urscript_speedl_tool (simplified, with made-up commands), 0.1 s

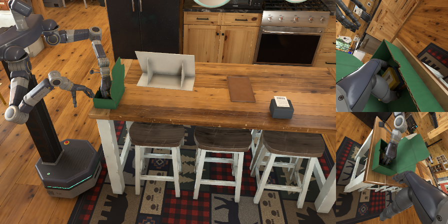R -530 1007 1385, 17 98 -12, 58 0 81, 96, tips 15 -13 123, 21 105 124, 4 106 125, -13 107 122, -28 104 103. L -430 1147 1620, 26 96 0, 12 -3 99, 51, tips 16 -10 124, 24 -76 125, 6 -76 125, -10 -43 56, -22 -42 51. Base. Camera 1170, -1 62 78, 100 2 0

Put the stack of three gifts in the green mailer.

right: speedl(in_tool([0.000, 0.000, 0.000, 0.00, 0.00, 0.00]), a=5)
right: rq_move(0)
right: set_thumb([0.000, 0.000, 0.000])
right: set_index([0.000, 0.000, 0.000])
right: set_middle([0.000, 0.000, 0.000])
right: set_ring([0.000, 0.000, 0.000])
right: set_little([0.000, 0.000, 0.000])
left: speedl(in_tool([0.000, 0.000, 0.000, 0.00, 0.00, 0.00]), a=5)
left: rq_move(107)
left: set_thumb([0.000, 0.019, 0.000])
left: set_index([0.001, -0.020, 0.001])
left: set_middle([0.000, -0.020, 0.001])
left: set_ring([0.000, 0.000, 0.000])
left: set_little([0.000, 0.000, 0.000])
set_base([0.000, 0.000, 0.00])
